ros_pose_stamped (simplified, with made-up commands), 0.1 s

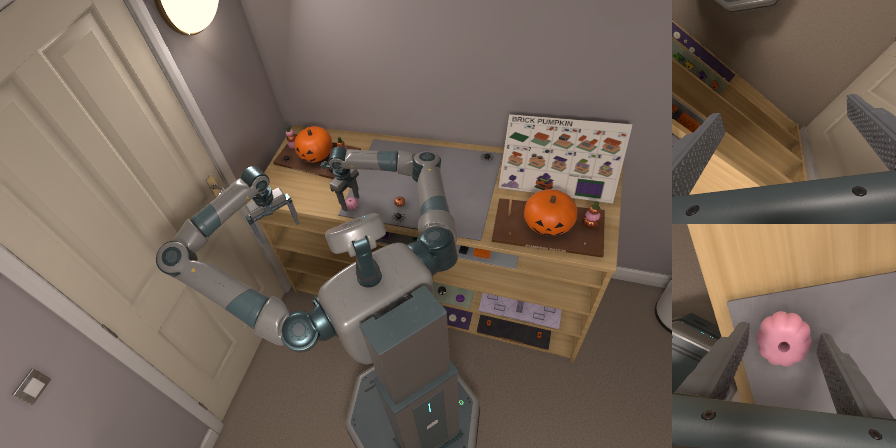R 675 -214 40, 0 0 -100, 36 -93 0, 71. L 507 128 293, 0 0 -100, 0 100 0, 128. Base. Camera -650 233 1581, 62 -17 -76, -47 -86 -20
right_pose: {position: {x: 0.6755, y: -0.2139, z: 0.0403}, orientation: {x: 0.983, y: 0.184, z: 0.000, w: 0.002}}
right_gripper: {position: 0.0715}
left_pose: {position: {x: 0.5071, y: 0.1283, z: 0.2927}, orientation: {x: 0.000, y: -1.000, z: 0.000, w: 0.001}}
left_gripper: {position: 0.1280}
base: {forward: 0.0000, left: 0.0000, turn_left: 0.000}

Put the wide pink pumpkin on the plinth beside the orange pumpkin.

right_pose: {position: {x: 0.6752, y: -0.2136, z: 0.0262}, orientation: {x: 0.983, y: 0.184, z: 0.001, w: 0.002}}
left_pose: {position: {x: 0.5067, y: 0.1284, z: 0.2928}, orientation: {x: 0.000, y: -1.000, z: 0.000, w: 0.001}}
base: {forward: -0.0001, left: -0.0001, turn_left: 0.000}
